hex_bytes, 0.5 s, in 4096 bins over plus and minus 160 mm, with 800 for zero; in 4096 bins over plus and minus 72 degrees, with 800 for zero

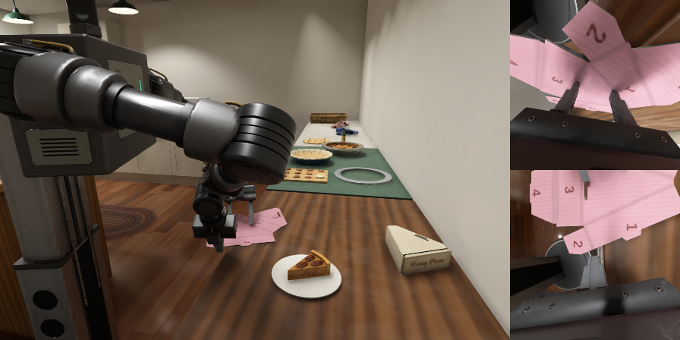R -111 444 740, 2 91 42, 100 0 -5, 0. L -56 442 895, 5 86 -50, 100 -2 8, 56. Base. Camera 1320, -1 28 96, 100 2 0

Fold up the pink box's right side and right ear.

8AB7CF8967F980080DFFD8008008008008008007E7800800800
